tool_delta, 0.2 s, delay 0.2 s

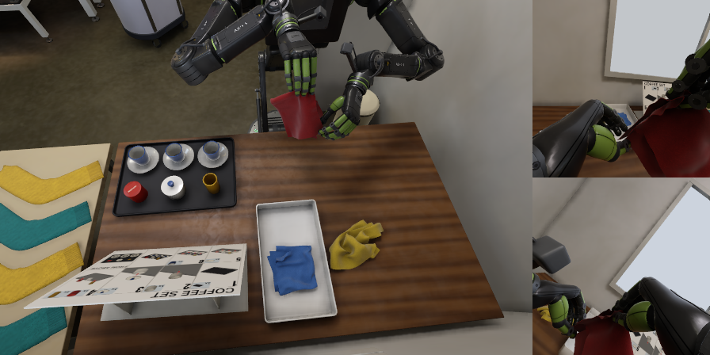R 108 446 470, 17 77 -62, 20 -64 -74, 0, tips 15 40 126, 23 50 126, 3 49 125, -13 47 122, -28 49 109. L 163 553 432, -71 63 -31, -19 25 95, 12, tips 15 -34 125, 21 -61 125, 4 -61 125, -13 -62 122, -28 -63 109. Base. Camera 802, 1 90 44, 100 -1 0

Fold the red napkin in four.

Rt502522492i497489495m501495498r500500500l500501500 L500500500500500500488t500492500i500509500m500508500r500509500l500510500 B500500500
